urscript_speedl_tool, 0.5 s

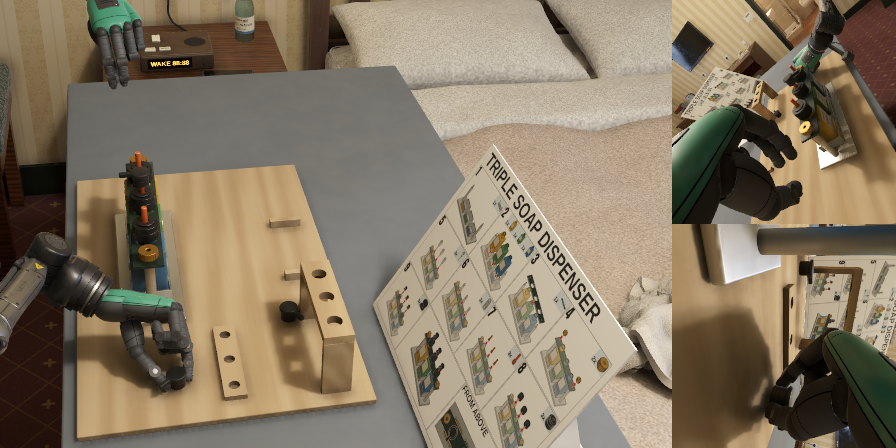R -172 879 922, 44 65 -62, 85 -6 53, 7, tips 15 31 125, 15 62 126, 6 45 64, -10 43 58, -21 42 52. L -327 699 1419, 18 95 -24, -36 29 89, 20, tips 15 -29 124, 24 -64 126, 6 -64 126, -10 -40 66, -22 -39 60. Base. Camera 902, 2 56 82, 100 -4 0

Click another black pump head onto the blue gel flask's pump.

speedl(in_tool([0.000, 0.000, 0.000, 0.00, 0.00, 0.00]), a=5) # right
rq_move(226) # right
set_thumb([-0.002, -0.024, 0.005]) # right
set_index([-0.003, 0.023, 0.006]) # right
set_middle([0.000, 0.000, 0.000]) # right
set_ring([0.000, 0.000, 0.000]) # right
set_little([0.000, 0.000, 0.000]) # right
speedl(in_tool([0.000, 0.000, 0.000, 0.00, 0.00, 0.00]), a=5) # left
rq_move(200) # left
set_thumb([0.000, 0.000, 0.000]) # left
set_index([0.000, 0.000, 0.000]) # left
set_middle([0.000, 0.000, 0.000]) # left
set_ring([0.000, 0.000, 0.000]) # left
set_little([0.000, 0.000, 0.000]) # left
set_base([0.000, 0.000, 0.000])
